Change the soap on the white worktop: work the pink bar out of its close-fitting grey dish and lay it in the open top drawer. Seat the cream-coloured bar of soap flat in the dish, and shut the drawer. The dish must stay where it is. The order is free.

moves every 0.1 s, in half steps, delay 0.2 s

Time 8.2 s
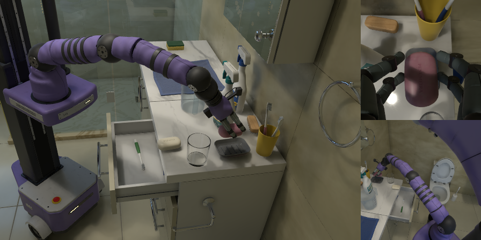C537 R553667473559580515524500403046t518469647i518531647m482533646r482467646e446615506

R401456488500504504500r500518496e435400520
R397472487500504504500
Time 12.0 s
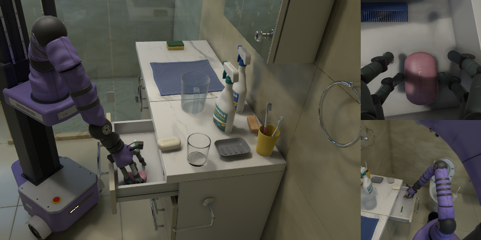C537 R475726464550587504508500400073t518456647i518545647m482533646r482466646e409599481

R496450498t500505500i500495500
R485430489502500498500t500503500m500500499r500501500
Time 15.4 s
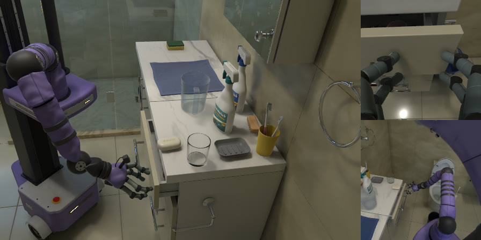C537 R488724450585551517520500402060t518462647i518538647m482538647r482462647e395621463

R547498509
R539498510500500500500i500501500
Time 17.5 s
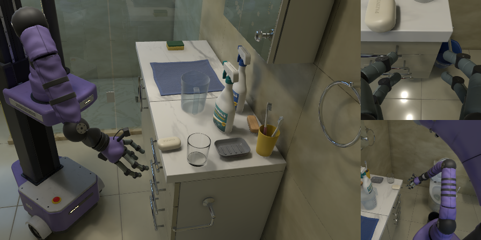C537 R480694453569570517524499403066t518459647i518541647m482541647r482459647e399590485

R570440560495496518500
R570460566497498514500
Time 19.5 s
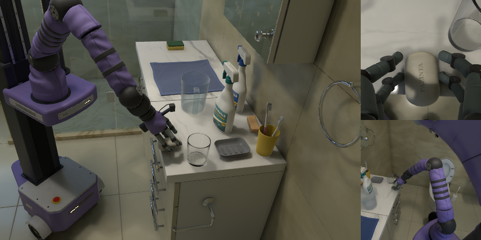C537 R505694477557581515526500403047t518469647i518531647m482535647r482466647e418587501

Rt500499500i500501500m500496500r500503500
hold
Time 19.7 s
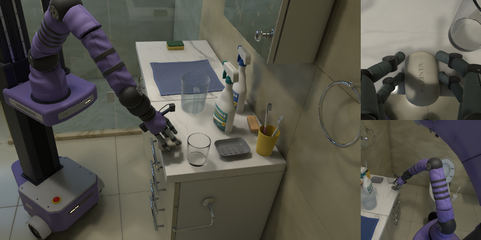C537 R505694477557581515526500403031t518475645i518522645m482534647r482467646e418587501

Rm500496500r500503500
R500498500
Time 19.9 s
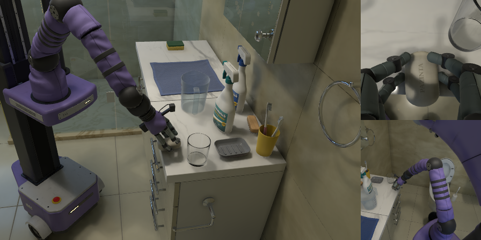C537 R505694477557581515526500403041t518471646i518527646m482535647r482466647e418587501

R500486500m500494499r500505499
R500472500m500493499r500506499
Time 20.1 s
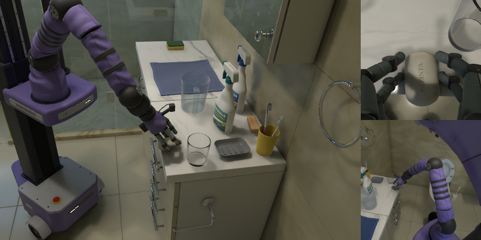C537 R505694477557581515526500403045t518469647i518530647m482535647r482466647e418587501

R500452500m500492499
R502442502r500507499
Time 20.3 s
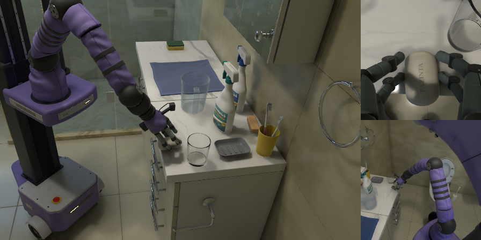C537 R505691477557581515526500403045t518469647i518530647m482534647r482466647e417585502

R502446502m500491499
R502458502r500508499
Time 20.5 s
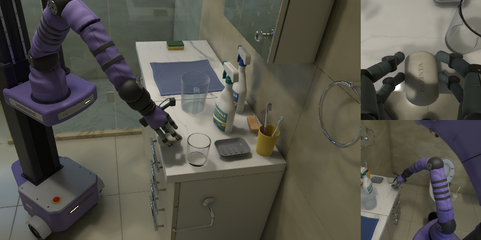C537 R505684477557581515526500403045t518469647i518530647m482534647r482466647e416583505

R500476500500502500500m500490498
R500492500r500509499
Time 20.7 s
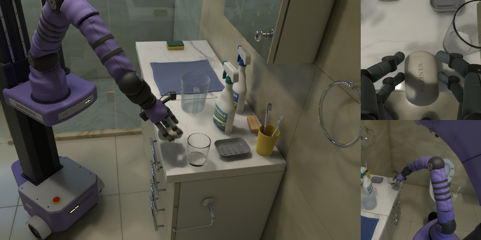C537 R505679477557581515526500403045t518469647i518530647m482534647r482466647e415581508

Rm500490498r500510498
Rm500490498
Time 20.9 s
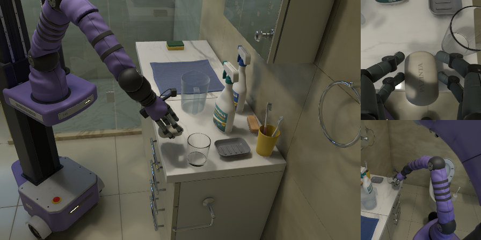C537 R505679477557581515525500403045t518469647i518530647m482533647r482466647e414580508

Rm500489498r500511498
R502496500r500512498
R516480503m500488498
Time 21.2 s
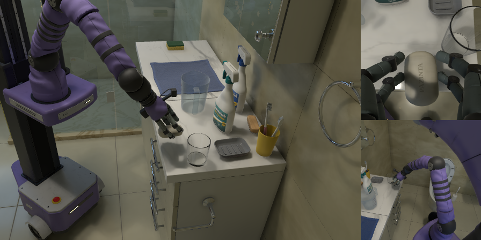C537 R505679477557581515525500403045t518469647i518530647m482533647r482466647e414581508

R534460506
R551442509m500488497r500513497
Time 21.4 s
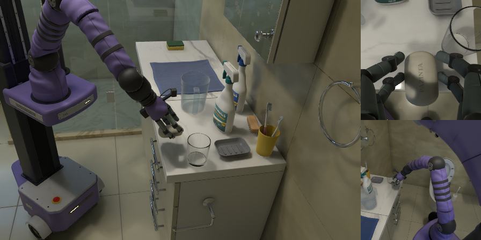C537 R507677477557581515525500403045t518469647i518530647m482533647r482466647e415581509

R563434508m500487497
R574438505500502500500r500514497
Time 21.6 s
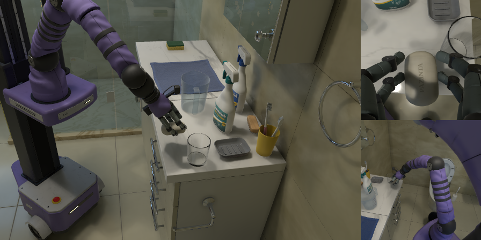C537 R512671478557581515525500403045t518469647i518530647m482533647r482466647e417581511

R582450501m500486497
R590476492500504500500r500515497
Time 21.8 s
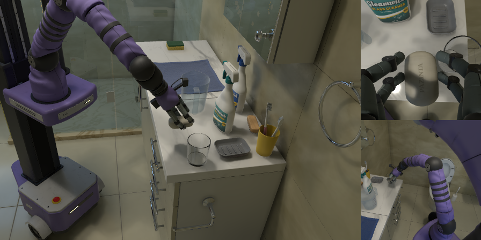C537 R518666478557581515525500403045t518469647i518530647m482533647r482467647e421582513

R593498484
R593518480500504498500m500485497
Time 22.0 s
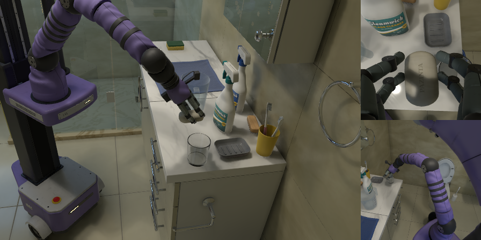C537 R527661478557581514524500403045t518469647i518530647m482533647r482467647e427587513

R589530478498504498500r500516497
R583544483498504498500
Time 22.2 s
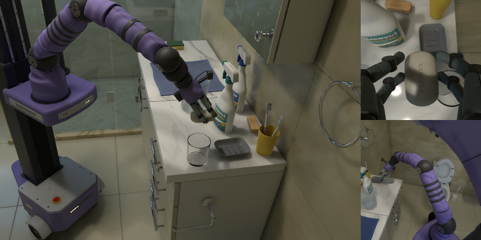C537 R540663476557581513522501402045t518469647i518530647m482533647r482467647e435596511

R578554491m500484497r500517497
R566562500500502498500m500484496
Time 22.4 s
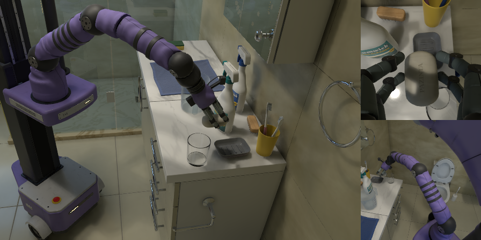C537 R547666474557581512521500402045t518469647i518530647m482533647r482467647e443607509

R555566507m500483496r500517496
R536560506
